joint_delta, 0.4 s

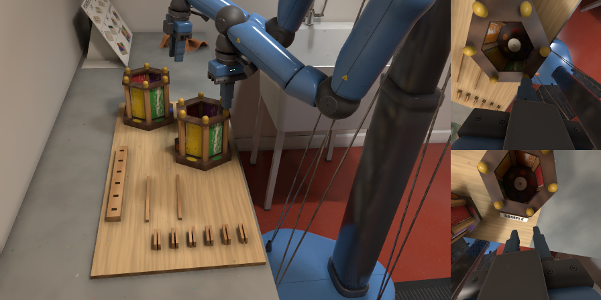R joints 20 12 106 0 -111 -45, 499 -364 221, 10 -3 -99, 41 -91 7, 30. L joints -46 10 105 0 -114 -24, 371 -73 201, 0 0 -100, -94 -35 0, 0. Torso joints 816. Base. Camera 521 883 726, -13 -81 -58, -99 13 4

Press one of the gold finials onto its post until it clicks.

R500500500500500500500 L500496487500517500501 B500500500
